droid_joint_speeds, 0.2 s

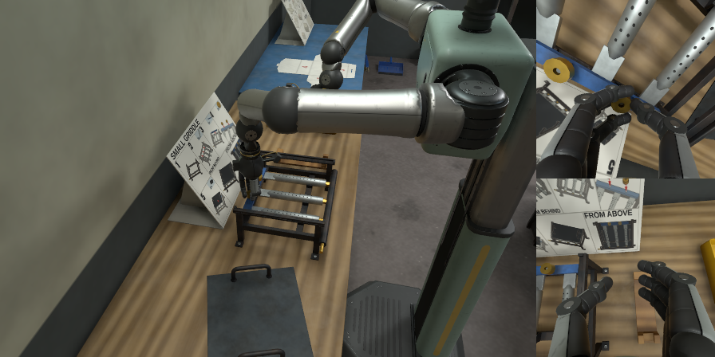R joints 98 58 -123 131 -47 -47 -123, 515 -248 193, 61 0 -79, 2 -100 1, 37, tips 0 -28 145, 23 26 147, 0 27 147, -23 26 147. L joints 89 9 -115 75 -66 5 96, 564 50 109, 0 1 -100, -47 88 1, 22, tips 0 15 143, 23 2 139, 0 -25 147, -23 3 140. Torso joints 815. Base. Camera 286 985 933, 18 -76 -62, -97 -23 -1

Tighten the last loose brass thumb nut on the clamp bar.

[0.00, 0.01, 0.00, 0.01, 0.01, -0.01, -0.01, 0.71, 0.000, 0.000, 0.000, 0.000, 0.000, 0.000, 0.000, 0.000, 0.000, 0.000, 0.000, 0.000, 0.15, -0.03, -0.26, 0.10, 0.25, 0.16, -1.92, 0.94, 0.000, 0.005, 0.003, 0.000, -0.007, 0.004, 0.000, -0.009, 0.008, 0.000, -0.005, 0.000, 0.002, 0.002, 0.000, 0.00]
